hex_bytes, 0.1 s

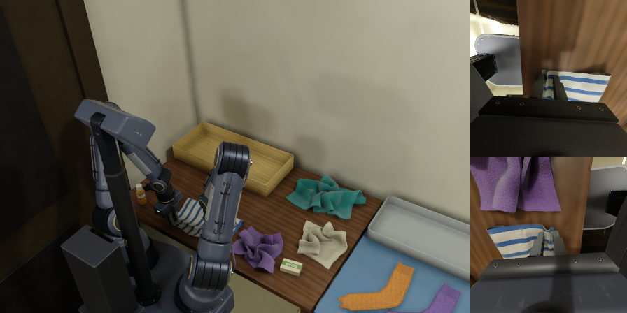R -128 1356 1210, 5 100 8, -57 10 -82, 18. L -310 1357 1321, 5 100 8, 57 -9 82, 18. Base. Camera 1376, -3 63 78, 100 5 0

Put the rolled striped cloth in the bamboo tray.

7FD84B7FF7E38017FFD657F67C780282B7F9804D6B800800800
